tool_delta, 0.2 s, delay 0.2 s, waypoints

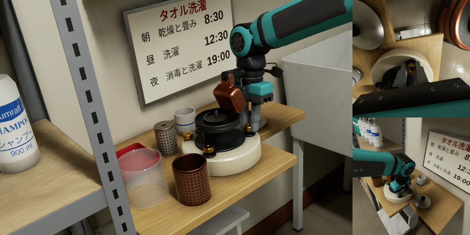R 127 443 893, -11 99 -9, 64 0 -77, 23. Camera 518, -6 40 91, 99 16 0

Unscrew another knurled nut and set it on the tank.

R500498500498500483493
